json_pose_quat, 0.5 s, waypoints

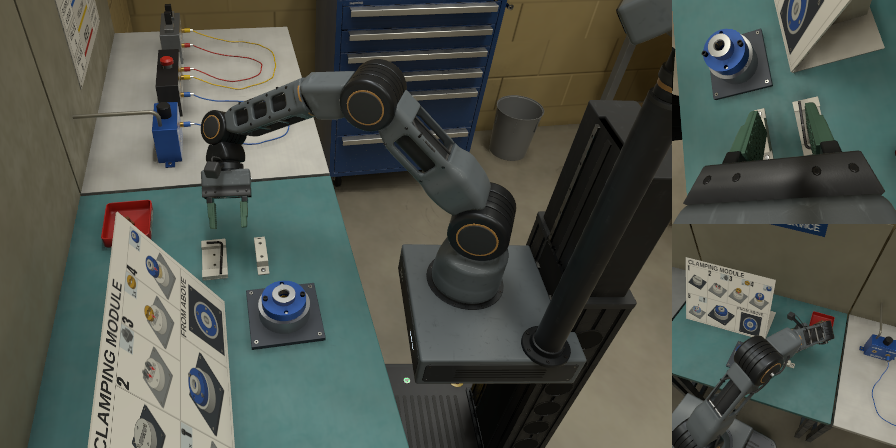R 545 -69 115, -6 70 -71, 100 9 0, 50. Base. Camera 390 777 903, -5 -73 -68, -100 3 4
{"arm": {"position": [0.545, -0.069, 0.115], "rotation": [0.282, -0.625, -0.681, -0.258], "gripper": 0.050}, "base": [0.000, 0.000, 0.000]}

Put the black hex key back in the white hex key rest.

{"arm": {"position": [0.540, -0.068, 0.129], "rotation": [0.285, -0.623, -0.681, -0.257]}}
